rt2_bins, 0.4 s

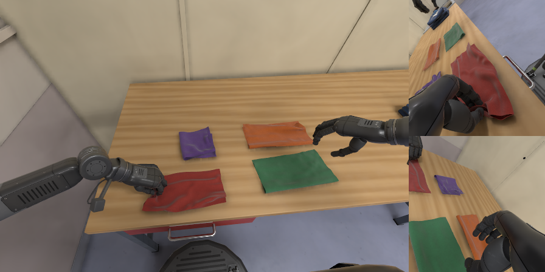R 348 -400 972, 14 12 -98, 75 64 18, 41, tips 14 19 124, 21 75 125, 4 75 126, -13 76 122, -28 78 109. L 327 134 815, 0 -2 -100, -3 100 -2, 0, tips 16 -44 121, 21 -58 125, 4 -58 125, -12 -53 122, -28 -55 109. Base. Head -6 49. Camera 83 -10 1389, 63 -7 -77, -10 -99 0

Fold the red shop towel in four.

0 128 128 128 128 128 128 146 128 128 128 128 128 128 128 128 128 128 128 128 128 128 128 128 126 140 129 128 128 254 128 127 128 128 128 128 128 129 128 128 128 128 128 129 128 128 128 128 128 128
